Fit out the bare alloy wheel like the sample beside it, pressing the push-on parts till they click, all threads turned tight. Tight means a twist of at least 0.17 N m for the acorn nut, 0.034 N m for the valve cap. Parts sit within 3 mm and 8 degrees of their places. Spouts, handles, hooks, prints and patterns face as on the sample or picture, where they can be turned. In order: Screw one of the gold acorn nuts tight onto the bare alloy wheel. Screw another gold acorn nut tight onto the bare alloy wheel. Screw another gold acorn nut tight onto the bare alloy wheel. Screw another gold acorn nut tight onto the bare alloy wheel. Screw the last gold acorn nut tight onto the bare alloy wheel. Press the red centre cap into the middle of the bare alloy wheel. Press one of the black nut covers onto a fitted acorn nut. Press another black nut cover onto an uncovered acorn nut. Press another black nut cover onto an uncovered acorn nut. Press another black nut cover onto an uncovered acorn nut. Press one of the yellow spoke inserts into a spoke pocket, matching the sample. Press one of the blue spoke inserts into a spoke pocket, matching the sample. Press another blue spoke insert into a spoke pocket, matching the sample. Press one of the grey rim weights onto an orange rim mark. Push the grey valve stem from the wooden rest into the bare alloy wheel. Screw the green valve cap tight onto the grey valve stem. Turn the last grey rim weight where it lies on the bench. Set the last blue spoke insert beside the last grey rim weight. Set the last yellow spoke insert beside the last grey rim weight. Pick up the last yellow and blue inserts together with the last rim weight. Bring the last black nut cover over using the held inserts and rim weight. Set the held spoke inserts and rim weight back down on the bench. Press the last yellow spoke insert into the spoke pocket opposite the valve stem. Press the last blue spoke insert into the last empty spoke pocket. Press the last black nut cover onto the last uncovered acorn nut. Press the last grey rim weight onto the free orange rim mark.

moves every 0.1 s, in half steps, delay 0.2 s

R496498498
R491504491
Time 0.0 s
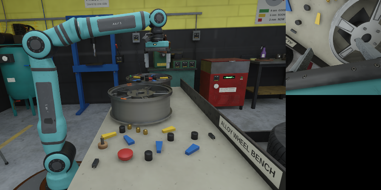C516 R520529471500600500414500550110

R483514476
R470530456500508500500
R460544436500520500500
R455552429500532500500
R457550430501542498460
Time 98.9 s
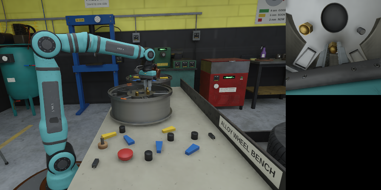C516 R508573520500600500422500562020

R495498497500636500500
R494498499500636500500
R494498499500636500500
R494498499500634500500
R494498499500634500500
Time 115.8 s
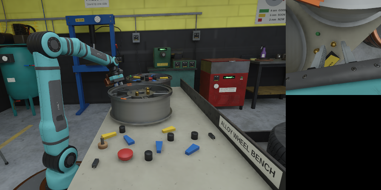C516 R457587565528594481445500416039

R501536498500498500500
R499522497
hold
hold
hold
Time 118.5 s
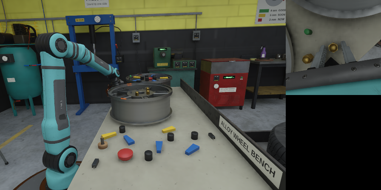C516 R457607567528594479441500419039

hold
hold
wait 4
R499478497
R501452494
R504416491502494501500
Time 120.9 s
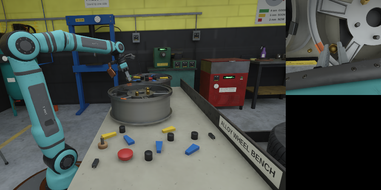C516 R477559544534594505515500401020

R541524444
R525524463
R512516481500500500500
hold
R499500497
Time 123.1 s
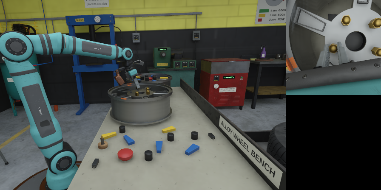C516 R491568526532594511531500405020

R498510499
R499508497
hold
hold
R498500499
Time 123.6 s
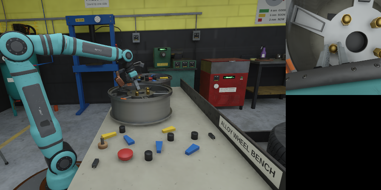C516 R491571526532594510531500405020

R498498499500500500512
hold
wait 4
R502482501
R504468502499500502500
R502466501496500513500
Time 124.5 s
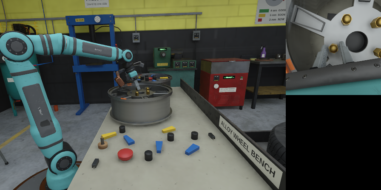C516 R491571526532594510531500405032

R496476498492500530500
R493488496488500543500
R491492496485500548500
R491492496487500540500
R493490496490500529500
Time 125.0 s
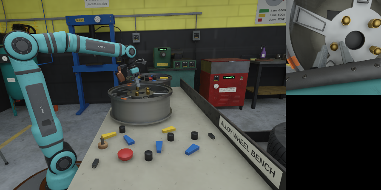C516 R491566526520598507531500405032

R495492497495500515500
hold
hold
hold
R498512499500502500500
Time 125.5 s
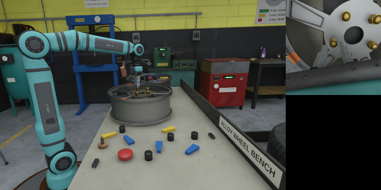C516 R490565526500600500531500405032

R498524499
R498532499
R498528499
R498520499
R498512499
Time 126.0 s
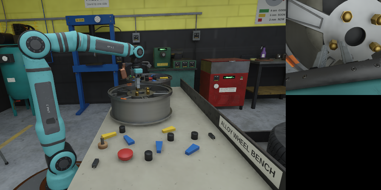C516 R490569526500600500530500405032

R498506499
hold
hold
R498498499500502500468
hold
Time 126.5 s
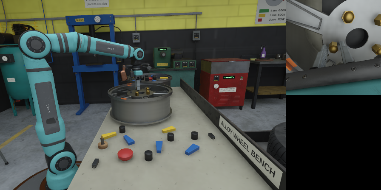C516 R490572526500600500530500405032

hold
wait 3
R498498499501514498500
R498500499501534498500
R498500499500570500500
R498500499500600500500
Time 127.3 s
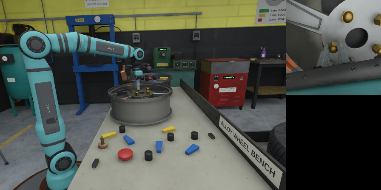C516 R490572526500600500529500404020

R498500499500624500500
R498500499500632500500
R498500499500634500500
R498500499500636500500
R498500499500636500500
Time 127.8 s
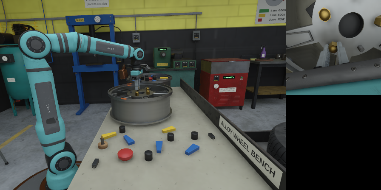C516 R490572526500600500470500405020

R498500499500636500500
R496500498500634500500
R496500498500634500500
R496500498500636500500
R496500498500636500500
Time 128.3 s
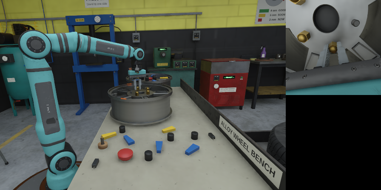C516 R490572526500600500402500481020

R496500498500636500500
R496500498500636500500
R496500498499636502500
R495500497499636502500
R495500497499634502500
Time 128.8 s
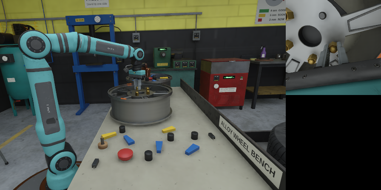C516 R491572526500600500429500571020

R495500497500634500500
R494500499500634500500
R496500500499636502500
R496500500499636502500
R496500500500636500500
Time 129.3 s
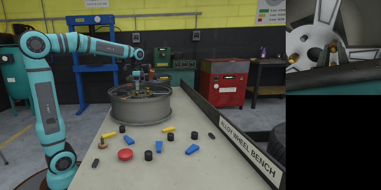C516 R491572526500600500509500600020

R496500500500636500500
R496500500500634500500
R496500500500634500500
R496500500502634501500
R496500500502636501500
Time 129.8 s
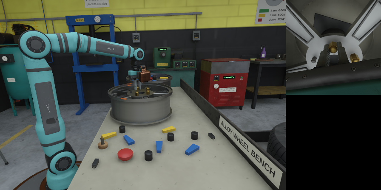C516 R490572526500600500592500539020

R497500501500630500500
R497500501500604500500
R497500501500570500511
R497500501500538500500
hold
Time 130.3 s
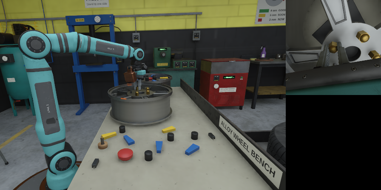C516 R490572526500600500589500455020

hold
hold
hold
R498498499500456500500
R498498499502412501500
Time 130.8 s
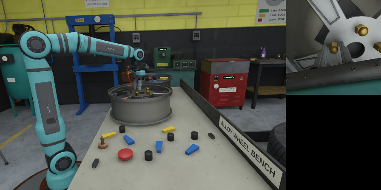C516 R490572526500600500576500435031

R498498499502376501500
R498498499500366500500
R498498499501364498500
R498498499501364498500
R496498498501364498500
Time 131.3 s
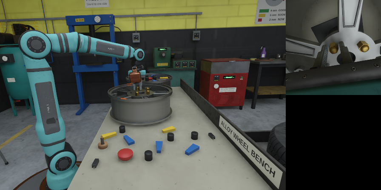C516 R490572526499600500600501497031

R496496498500364500500
R496496498500364500500
R498498499500364500500
R498498499500364500500
R498498499501364498500
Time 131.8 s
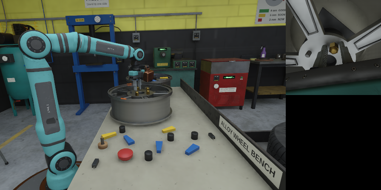C516 R490572526500600500565500576031

R498498499500364500500
R498498499502364501500
R498498499500364500500
R499498497502364501500
R499496497500366500500
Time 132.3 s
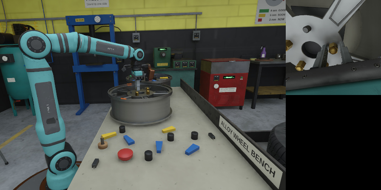C516 R490572526500600499472501596031

R499498497500366500500
R498498499500364500500
R498498499502364501500
R498496499502364501500
R498498499502364501500
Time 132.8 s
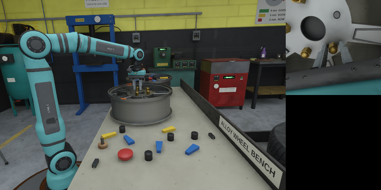C516 R490572526500600499402500520031

R498498499500364500500
R498498499500364500500
R498498499500364500500
R498498499500370500500
R498498499500398500500
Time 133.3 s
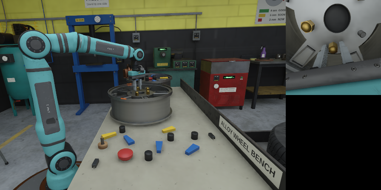C516 R490572526500600500429500429031

R498498499500430500500
R498498499500464500500
hold
hold
R498496499500500500469
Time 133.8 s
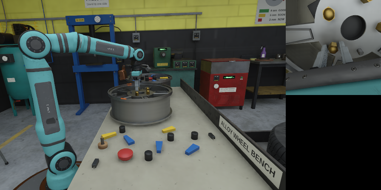C516 R490572526500600500482500402031

hold
hold
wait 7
R498496499500544500500
R498496499500588500500
R498496499500624500500
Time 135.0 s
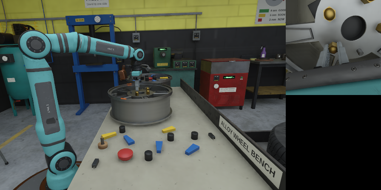C516 R490572526500600500482500402020

R498496499500634500500
R498496499500634500500
R496496498500636500500
R496496498500636500500
R496496498500636500500
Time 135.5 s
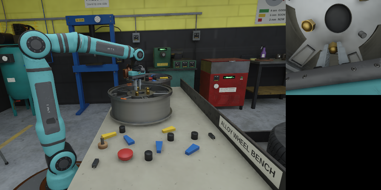C516 R490573526500600500424500434020

R496496498500636500500
R496496498500636500500
R496496498500636500500
R496496498500636500500
R496496498500636500500
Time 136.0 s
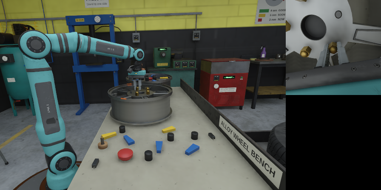C516 R490573526500600500404500527020

R496496498500636500500
R496496498500636500500
R496496498500636500500
R496496500500636500500
R496496500500634500500
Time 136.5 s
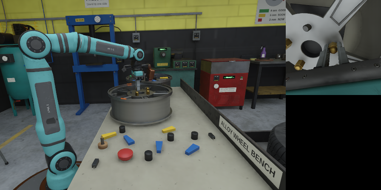C516 R491573526500600500479500598020

R496496500500634500500
R496496500500636500500
R496496500500636500500
R496496500500636500500
R496496500502636501500
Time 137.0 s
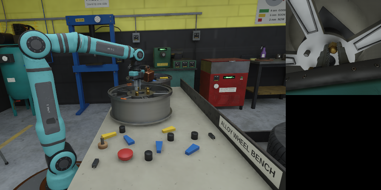C516 R491573526500600500570500572020

R496496500502636501500
R496496500500636500500
R496496500500630500500
R497496501500604500500
R497496501500570500511
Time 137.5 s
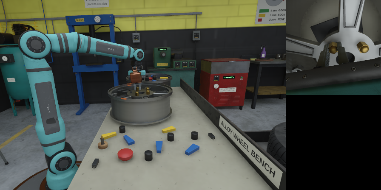C516 R490573526500600500600500491020

R497496501500536500500
hold
hold
hold
hold
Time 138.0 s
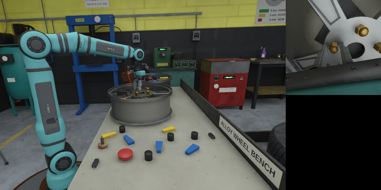C516 R490573526500600500577500436031

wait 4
R497498496500456500500
R497498496500412500500
R499498497500376500500
R498498499502366501500
R498498499500366500500
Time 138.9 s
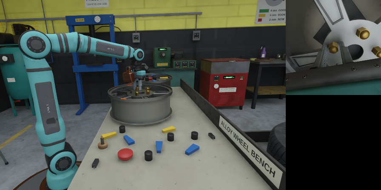C516 R490573526500600500583500444031

R498498499500364500500
R498498499501364498500
R497498501501364498500
R498498499502364501500
R496496498500364500500
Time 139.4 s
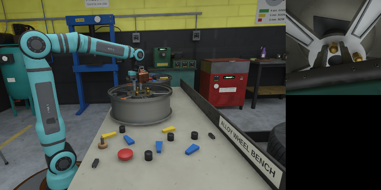C516 R490573526500600500589501545031

R498498499500364500500
R498498499501364498500
R498498499500364500500
R498498499500366500500
R498498499500366500500
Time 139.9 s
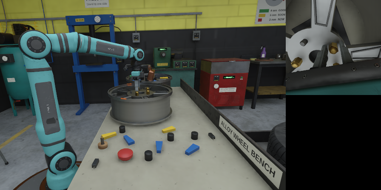C516 R490573526500600500511500599031

R498498499502364501500
R499496497502364501500
R499496497502364501500
R498498499500364500500
R498498499500364500500
